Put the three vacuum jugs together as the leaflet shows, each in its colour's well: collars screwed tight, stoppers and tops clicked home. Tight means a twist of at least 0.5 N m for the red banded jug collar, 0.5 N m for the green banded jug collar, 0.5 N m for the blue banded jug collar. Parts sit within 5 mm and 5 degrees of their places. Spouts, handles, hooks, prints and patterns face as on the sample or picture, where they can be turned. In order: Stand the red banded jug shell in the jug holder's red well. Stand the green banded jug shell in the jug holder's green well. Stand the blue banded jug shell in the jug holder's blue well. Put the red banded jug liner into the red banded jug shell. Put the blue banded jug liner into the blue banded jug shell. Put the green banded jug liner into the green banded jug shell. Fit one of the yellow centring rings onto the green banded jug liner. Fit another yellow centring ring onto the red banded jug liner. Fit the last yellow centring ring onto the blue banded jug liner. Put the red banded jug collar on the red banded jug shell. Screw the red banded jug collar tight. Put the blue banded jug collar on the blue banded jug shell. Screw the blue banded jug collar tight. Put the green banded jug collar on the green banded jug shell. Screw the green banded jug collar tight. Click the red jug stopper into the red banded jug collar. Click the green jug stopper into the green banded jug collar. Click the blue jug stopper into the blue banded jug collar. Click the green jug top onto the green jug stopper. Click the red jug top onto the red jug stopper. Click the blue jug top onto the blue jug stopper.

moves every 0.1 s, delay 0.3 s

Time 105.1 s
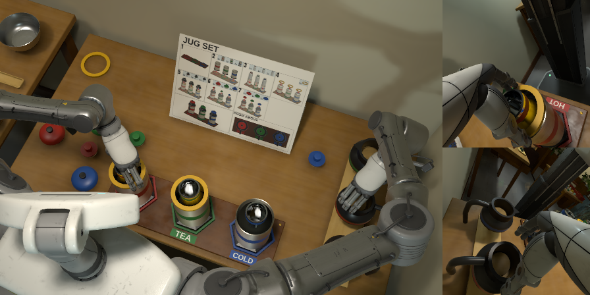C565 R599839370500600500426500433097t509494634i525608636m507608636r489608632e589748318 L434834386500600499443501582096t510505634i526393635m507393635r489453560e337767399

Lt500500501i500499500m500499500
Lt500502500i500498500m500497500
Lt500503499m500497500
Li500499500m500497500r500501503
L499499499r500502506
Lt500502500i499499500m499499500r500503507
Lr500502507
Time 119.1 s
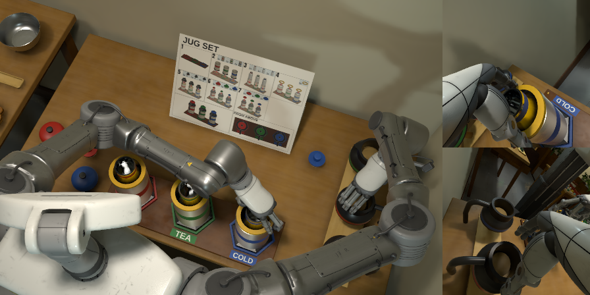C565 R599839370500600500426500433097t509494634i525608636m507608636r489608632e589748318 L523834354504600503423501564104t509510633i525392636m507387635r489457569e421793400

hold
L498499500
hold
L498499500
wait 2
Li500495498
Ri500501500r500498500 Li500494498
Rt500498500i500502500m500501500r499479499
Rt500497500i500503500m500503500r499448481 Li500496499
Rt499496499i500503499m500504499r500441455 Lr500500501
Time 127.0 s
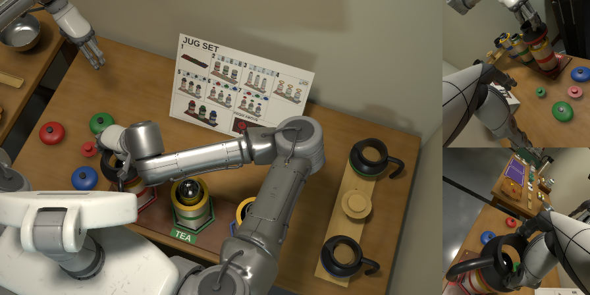C565 R433810386501600499417501555074t511507634i526597636m507598635r489546560e543752366 L401807466501600500423500563104t509510633i525387635m507387635r489456571e342749409

Rt502542492
Rt502542492
R501500499t502542492
R501503499501501500500t502542492i497479499
R502508499t502542492
R501515499t502542492
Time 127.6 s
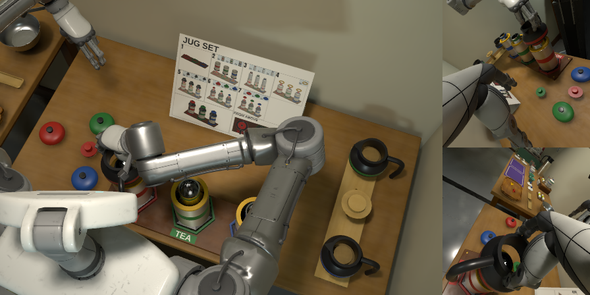C565 R434811386501600499417501555074t511507634i526597636m507598635r489546560e543752365 L401807466501600500423500564104t509510633i525387635m507387635r489456571e342749409

R501520499t502542492
R501520499t502542492
R501517498t502542492
R500512499t502542492
R500509498t502542492
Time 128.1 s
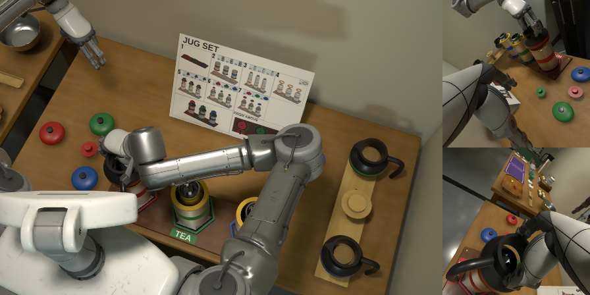C565 R434819386501600500417501556075t511507634i526597636m507598635r489546560e543760363 L401807466501600500423500564104t509510633i525387635m507387635r489456571e342749409

R501506499t502542492
R501504499t502542492
Rt502542492
Rt502542492m500478497
Rt502542492
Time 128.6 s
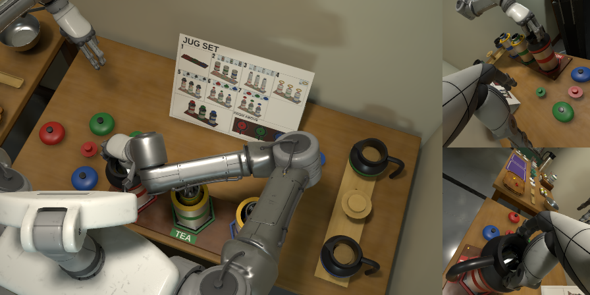C565 R434824386501600500417500556075t511507634i526597636m507598635r489546560e543764362 L401807466501600500423500564104t509510633i525387635m507387635r489456571e342749409

Rt502542492i498480499
R501500499500503500500t502542492
R500500499500509500500t502542492e497507499
R500500498500518500500t502542492
R500500498500528500500t502542492
R499500498500535500500t502542492
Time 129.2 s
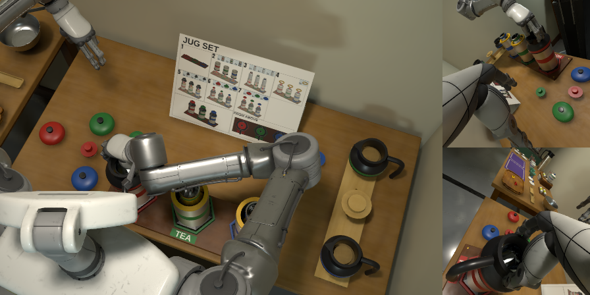C565 R434824386501600500420500560075t511507634i526597636m507598635r489546560e542765362 L401807466501600500423500563104t509510633i525387635m507387635r489456571e342749409

R499500498500537500500t502542492
R499500498500538500500t502542492e468528497
R499500498501539499500t502542492
R499500498501535499500t502542492 L501499498
R500500498500526499500t502542492
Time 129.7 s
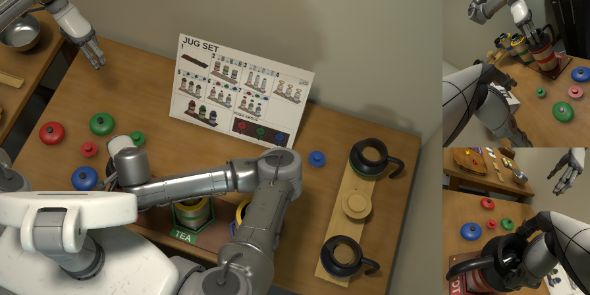C565 R434824386500600499468501595075t511507634i526597636m507598635r489546560e531781359 L401807466501600500423500564104t509510633i525387635m507387635r489456571e342749409

R500500498500515500500t500524498i498489500m500487499
R500499498500507500500t500502500i500499500m500499500
Rt500499500i500501500m500501500
hold
Rt500499500i499500500
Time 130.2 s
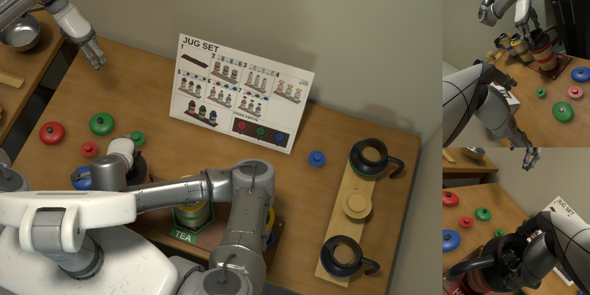C565 R433824386500600500507500600076t511506634i526598636m507599635r489546560e519789357 L402807466501600500423500564104t509510633i525387635m507387635r489456571e342749409

Ri500501500m500501500
R501497498t499497499i500504500m500504500e501493505
R500493498501499500500t499493500i500509500m500508500r500498505e502488508
R498489497502497500500t498490500i499510500m500510500r500497507e502482511
R496486496502493500500t499494500m499505500r500498508e503478513
R492484494504488500500i499501500m499501500r500499506e504479512
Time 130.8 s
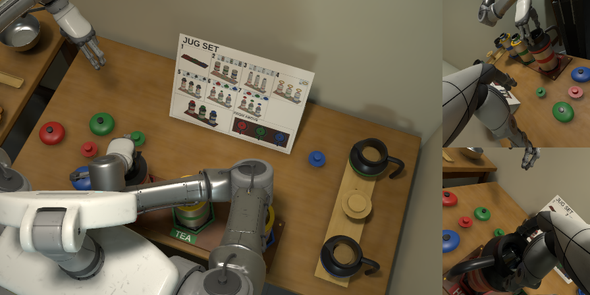C565 R433824386500600500507500600084t511503633i527603636m507603635r489546560e519787359 L402807466501600500423500563104t509510633i525387635m507387635r489456571e342749409

R487484491507481501500i500498500m500498500r500500504e506481509
R483487488509475502500i500497500m500497500
R481494486510470503500i500498500
R480501486511468504500i500498500
R480506486511466506500e523499494
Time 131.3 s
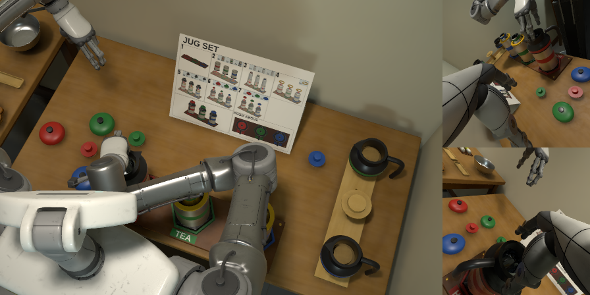C565 R429816384499600508485492598098t510495634i526609636m507609635r489543570e522777364 L402807466501600500423500563104t509510633i525387635m507387635r489456571e342749409

R481508488510469507500
R485509490507474507500
R489509492505481506500
R493507494503487505500
R495504496501492503500
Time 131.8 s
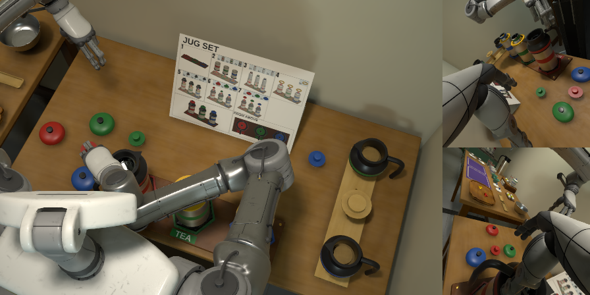C565 R417818378483596522437472572096t510495633i526606636m507607635r489543571e531775362 L402807466501600500423500563104t509510633i525387635m507387635r489456571e342749409

hold
R500500499500499501500
hold
hold
hold
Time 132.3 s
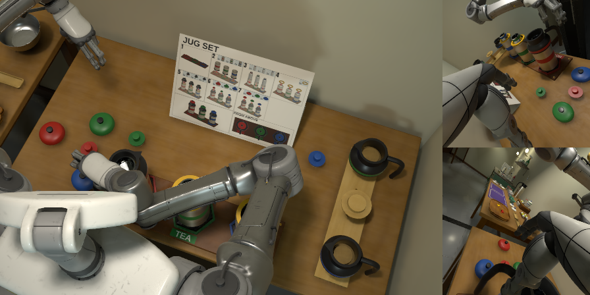C565 R414821377474594522427466559096t510495633i526606636m507607635r489543571e533777360 L402807466501600500423500564104t509510633i525387635m507387635r489456571e342749409

hold
R501499498
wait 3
R494500502500499500500
R487500508500497500500e488492508
R478499520500495500500e482486513
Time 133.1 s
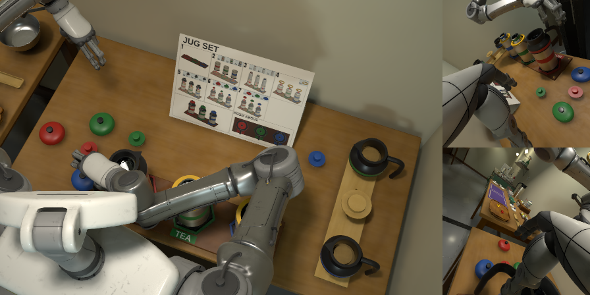C565 R414821377474594522427466559096t510495633i526606636m507607635r489543571e534777360 L402807466501600500423500564104t509510633i525387635m507387635r489456571e342749409

R475499533500494500500e480482515
R485500548500493500500e488478514
R500499557500492501500t500502501e499473512
R524498554501491501500t500503501e516471506
R544498543501491501500e530471500
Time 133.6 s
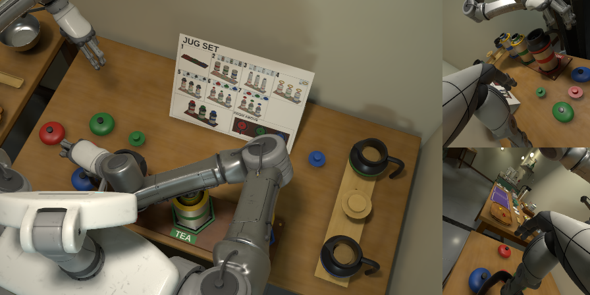C565 R405821390473594519422467553097t509493633i526606635m507607635r489543571e526769366 L401807466501600500423500563104t509510633i525387635m507387635r489456571e342749409

R559499521501491501500t500502500
R565500499500491500500
R560499473500491500500
R548500453500491500500
R526501437500491500500t499496499
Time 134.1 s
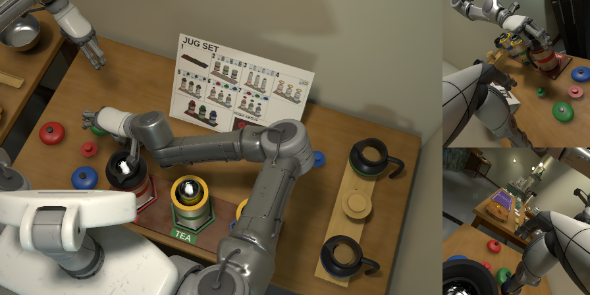C565 R426821407469594515415466540092t510499634i526606635m507607635r489543571e543756364 L402807466501600500423500564104t509510633i525387635m507387635r489456571e342749409

R503501430499491499500
R477501435499491499500t499496499
R457500447499491500500
R443500469499490500500t500498500e451507528
R437499491499490500500e440496534
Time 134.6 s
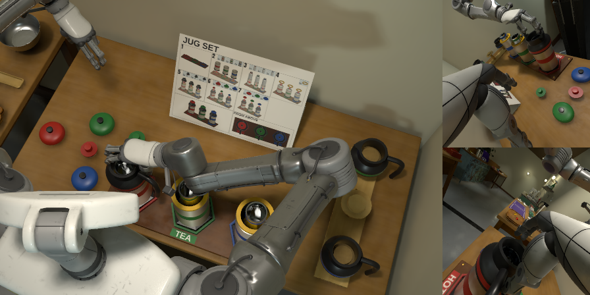C565 R435821378467594510410466526095t510495633i526606635m507607635r489543571e557758356 L402807465501600500423500563104t509510633i525387635m507387635r489456571e342749409

R442499517500491500500t500502501e439485532
R454500537500492500500
R476499552500492501500t501505501
R498498558500491501500
R524498554501491501500t501504501
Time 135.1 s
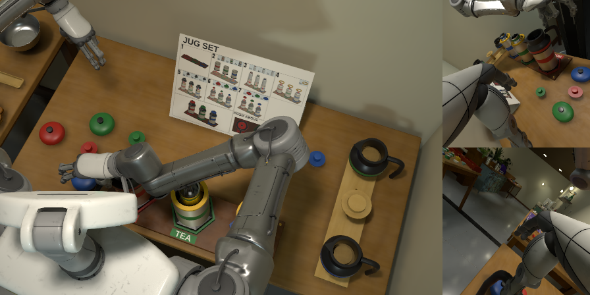C565 R406822378467594503406467510099t509492633i526606635m507607635r489543571e528754371 L401807466501600500423500564104t509510633i525387635m507387635r489456571e342749409

R544499544501492501500
R559499523500492501500
R566499500500491500500
R562500474500491499500t500497499
R550501453500491499500t499496499
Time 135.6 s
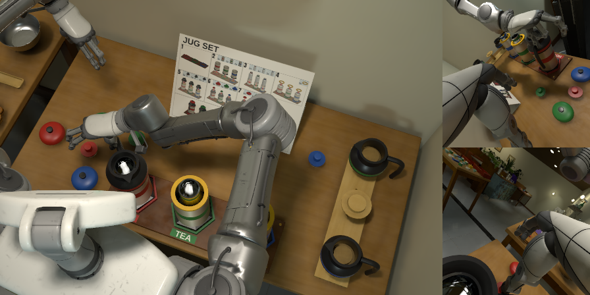C565 R418822401465594498406465495092t510499635i526606635m507607635r489543571e528741373 L402807466501600500423500564104t509510633i525387635m507387635r489456571e342749409

R528500437500491500500
R506500430500491500500t499496499
R480500435499492499500
R460500447499493499500t500498499
R444500469
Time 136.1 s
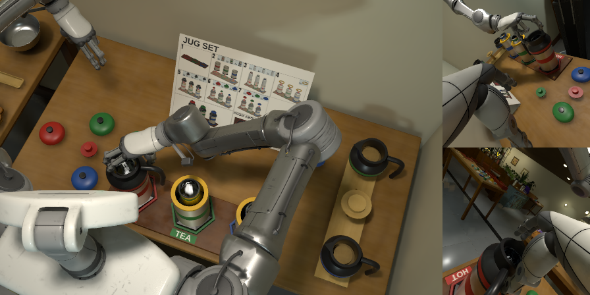C565 R439822378466594494408466480095t510495634i526606635m507607635r489543571e547738365 L402807466501600500423500563104t509510633i525387635m507387635r489456571e342749409

R437500492t500502500
R441499519
R453499539t500503501
R474499555t500503501
R495499561t500504501
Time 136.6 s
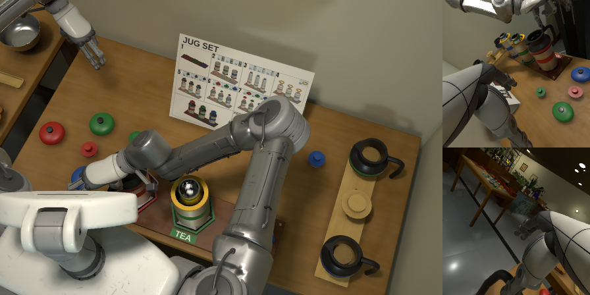C565 R412823367468594490409467475098t509493633i526606635m507607635r489543571e525742374 L401807466501600500423500564104t509510633i525387635m507387635r489456571e342749409

R521499558
R542499548
R558499528
R564499505t500498500
R560500478t500497500
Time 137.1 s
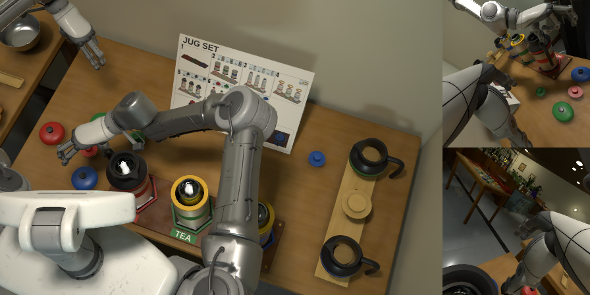C565 R413823396467594490409466475092t510498634i526606635m507607635r489543571e516738376 L401807466501600500423500564104t509510633i525387635m507387635r489456571e342749409

R550500459t499496499
R530500449t499496499
R513500449t499496499
R501500460
R497499475
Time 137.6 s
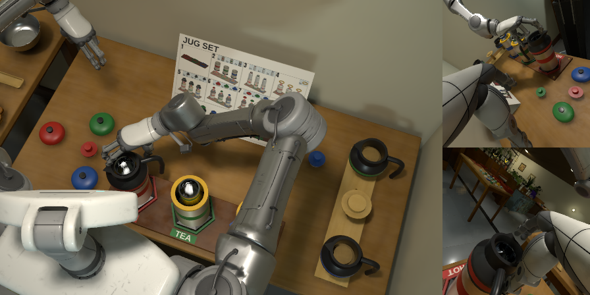C565 R440823386467594492409466475095t510496634i526606635m507607635r489543571e542735368 L402807466501600500423500563104t509510633i525387635m507387635r489456571e342749409

R497499488
Rt500501500
hold
R500499498t500502500
hold
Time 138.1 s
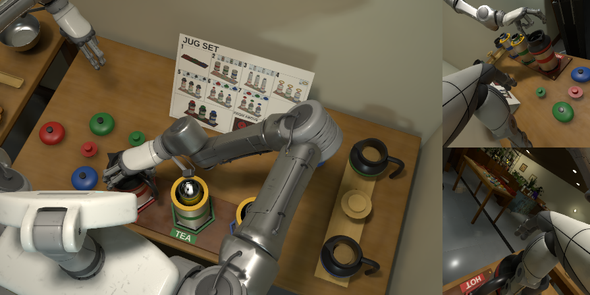C565 R439823374467594491409466475098t509493633i526606635m507607635r489543571e546736366 L401807466501600500423500563104t509510633i525387635m507387635r489456571e342749409

R500499498t500502501
R500499498t500503501
hold
hold
R500496498t500503501
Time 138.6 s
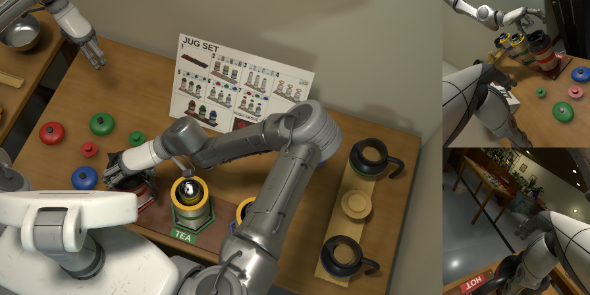C565 R439823374467594491409466475097t509494633i526606635m507607635r489543571e546736366 L402807466501600500423500564104t509510633i525387635m507387635r489456571e342749409

R500492498
R499486500500500499500t501503501
R498481502501500497500
R497481505502500494500t500501500
R495486509503500492500t500499499
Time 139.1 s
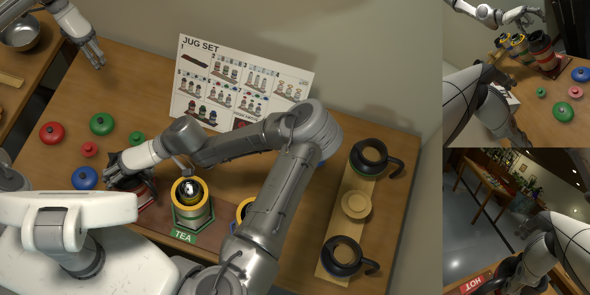C565 R439820374468594491409467475095t510496634i526606635m507607635r489543571e546733366 L402807466501600500423500564104t509510633i525387635m507387635r489456571e342749409

R492494513503501489500
R491503516504501486500
R491512516504501486500t500499500
R492518513504500488500t500502500i500499500m500498500
R495520509503500491500t501506500i500495500m500495500
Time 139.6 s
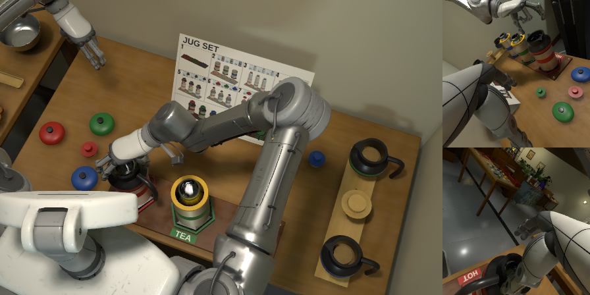C565 R436815381484599496405484474095t510496634i526606635m507607635r489543571e532716371 L402807466501600500423500563104t509510633i525387635m507387635r489456571e342749409

R497519505502500493500t501509500i500492500m500492500
R499515502t502510500i500490500m500490500
R500510500501500499500t502510500i500490500m500490500
R500505499t500499500i500490500m500489500
Rt500511501i500497501m500496500
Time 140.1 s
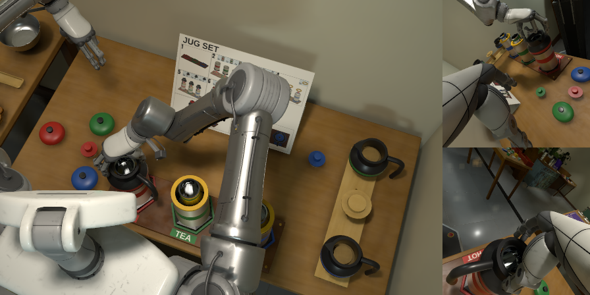C565 R434825386500600499403500474079t511503634i526598636m507599635r489543571e516714375 L402807466501600500423500564104t509510633i525387635m507387635r489456571e342749409

Rt502533498i499488500m500487498r500500498
Rt505554490i498479499m500479496r500500497
Rt506558486i498475497m499475495r500500497
Rt506557486i497474497m499474495r500500497
R500501498500501500500t505556486r500500497
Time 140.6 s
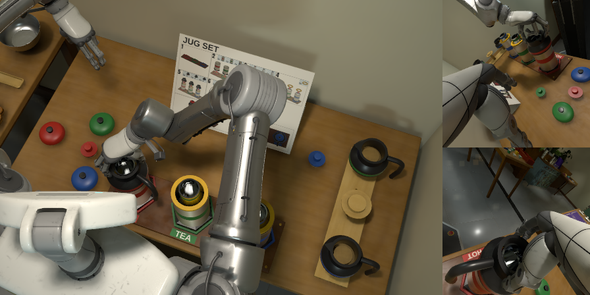C565 R434826386500600500403500474074t511504634i526594636m507596635r489543569e516715375 L402807466501600500423500563104t509510633i525387635m507387635r489456571e342749409

R500501498500508500500t505556485m500473494r500500497
R500502498500518500500t505556485r500501497
R500502498500530500500t505556485r500501497
R499501498500540500500t505556486r500501497
R500502498500547500500t505556486r500501498
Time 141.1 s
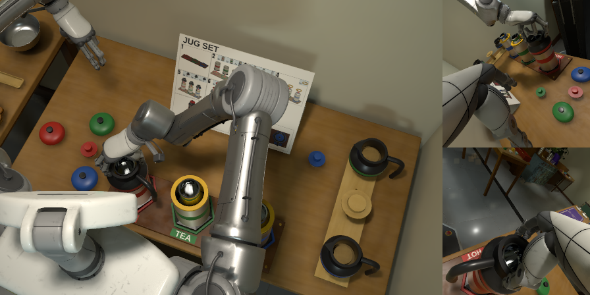C565 R434826386500600500401500486074t511505634i526594636m507596635r489544564e519716375 L402807466501600500423500564104t509510633i525387635m507387635r489456571e342749409

R500502498500548500500t506556486r500501498e521538497
R500501498500543500500t506556486r500501499e509533500
R500501498500535500500t506556486r500501499
R500501498500524500500t506555485
R501501497500515500500t506556486e493510502
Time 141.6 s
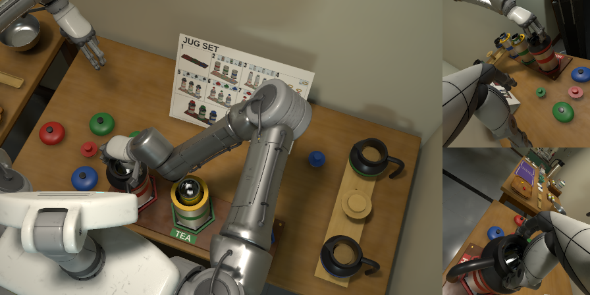C565 R433826386500600499419500559074t511506634i527594636m507596635r489546561e530730373 L402807466501600500423500563104t509510633i525387635m507387635r489456571e342749409

R501501497500511500500t506555486
R501501498500511500500t506555486
R501501498500511500500t506555486
R501501497500511499500t506555486
R501501497500511499500t506555486
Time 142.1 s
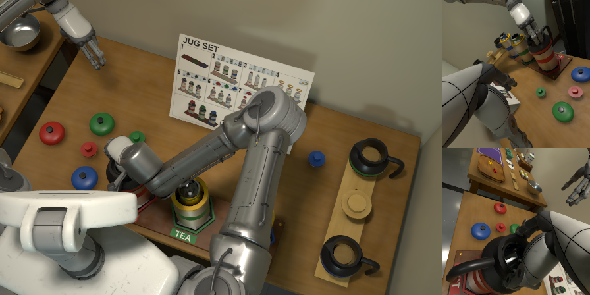C565 R433826386499600500440500580074t511506634i527594636m507596635r489546560e528735374 L402807466501600500423500564104t509510633i525387635m507387635r489456571e342749409

R501501497500511500500t506555486
R501501497500509500500t506555486
R501501497500507500500t506555486
R501499498500500500500t506555486
Rt506555486
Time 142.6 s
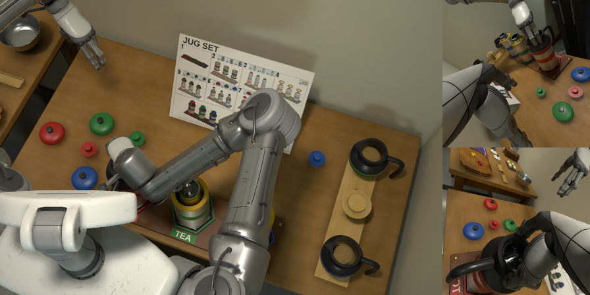C565 R433826386500600500453500588073t511506634i528594636m509596635r489546560e526738374 L402807466501600500423500564104t509510633i525387635m507387635r489456571e342749409

Rt507555486
Rt507555486
Rt507555486
Rt505548490i496477498m499476496
Rt502521499i498490500m499490499
R501498498t500499500i500501500m500500501
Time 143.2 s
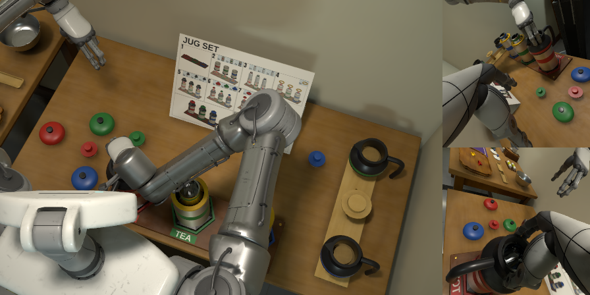C565 R433826386500600500451500587074t511505634i527595636m508597635r489546560e526738374 L402807466501600500423500563104t509510633i525387635m507387635r489456571e342749409

Rm500501500
hold
Rt500500499i499500500
Rt500499500i500502500m500501500
Rt499495500i499506500m500505500r500499502
Rt499493500i498511500m499509500r500499506
Rt499493500m499511500r500497507
R500499499t499495500i499507499r500498507
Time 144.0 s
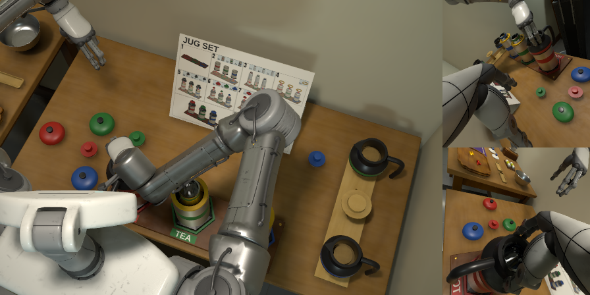C565 R433826386500600500453500588083t511502634i528600636m508601635r489546561e526738374 L402807466501600500423500564104t509510633i525387635m507387635r489456571e342749409

Rt500498500m500502500r500499505
Ri500501500m500499500
Rt500501500i500498500m500498500r500500502
R501499499i500497500m500497500
Ri500497500m500497500
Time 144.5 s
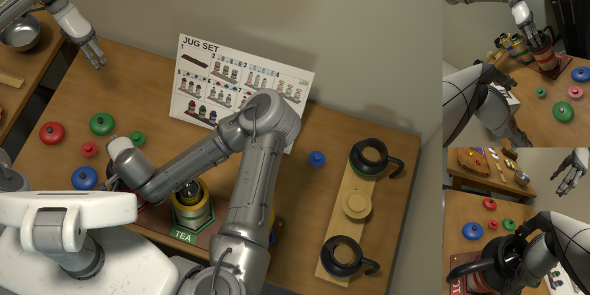C565 R433826386500600500453500588100t509495633i526611635m507611635r489543570e526738374 L402807466501600500423500564104t509510633i525387635m507387635r489456571e342749409

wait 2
R501494498500499500500m500499500
R504488497500498500500t500499500m499500500
R511482495500495500500m500501500
R519480492500490500500e523474493
R533480487500483500500i500501500e539471485
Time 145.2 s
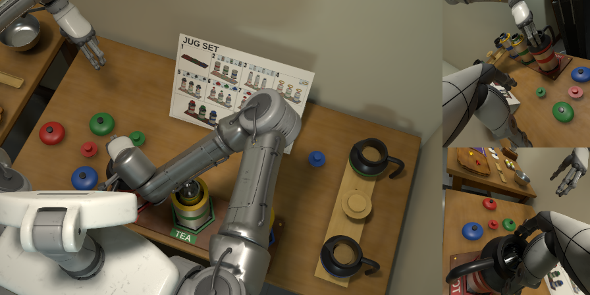C565 R433824386500600500452500588096t510495634i526607635m507607635r489543571e527736374 L402807466501600500423500564104t509510633i525387635m507387635r489456571e342749409

R545483483500477500500e554471476
R555490480500472501500e560473467
R559498478500469500500e558473463
R561502477499469500500e549474461
R560503477499469500500e539469463
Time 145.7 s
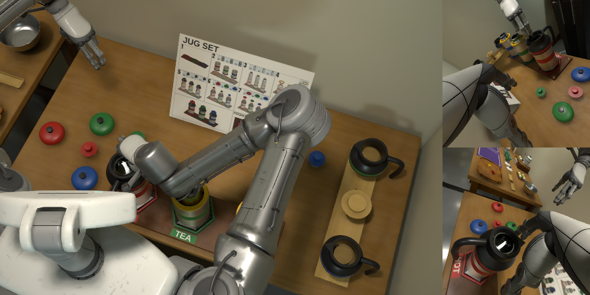C565 R449815381500600501429499571098t509494633i526608635m507608635r489543571e549722364 L402807466501600500423500563104t509510633i525387635m507387635r489456571e342749409

R560503478499468500500
R561504478499468499500
R562504478499468499500
R562503478499468499500
R564503477499467499500e506483484
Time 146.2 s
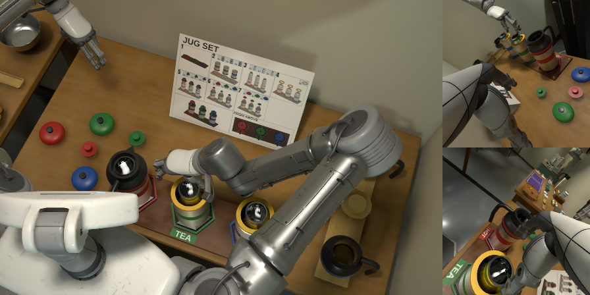C565 R480816370499600502402499521098t509494633i526608635m507608635r489543571e569708345 L402807466501600500423500563104t509510633i525387635m507387635r489456571e342749409

R566503476499466499500e513496481
R566505476498466498500e519508478
R564506477498467498500e522518476
R562509478499468498500e523525475
R562512478499468498500e522529475
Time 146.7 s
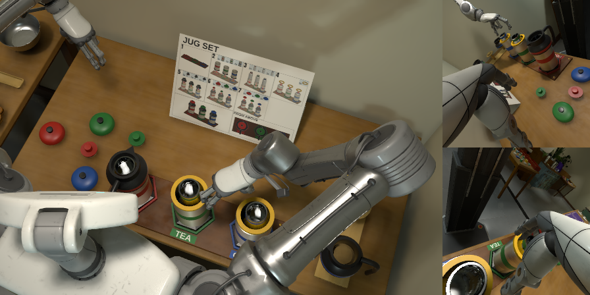C565 R512818358498600502407499463098t509494633i526608635m507608635r489543571e578703332 L401807466501600500423500563104t509510633i525387635m507387635r489456571e342749409

R560516478499469498500e520532475
R559519478499470498500e514529481
R559520479499470498500e511525484
R558521479499469498500e507518489
R559523479500469498500
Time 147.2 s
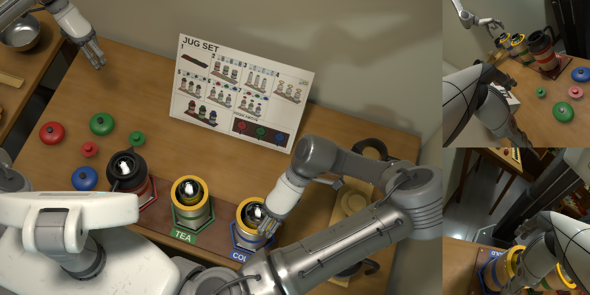C565 R544824347498600501442500419098t509494633i526608635m507608635r489543571e589716317 L402807466501600500423500563104t509510633i525387635m507387635r489456571e342749409

R558523479500469498500
R551519481500473498500e505511489
R540515485500479498500e505512489
R528510489500486499500e502506495
R517506493500491499500e500504501
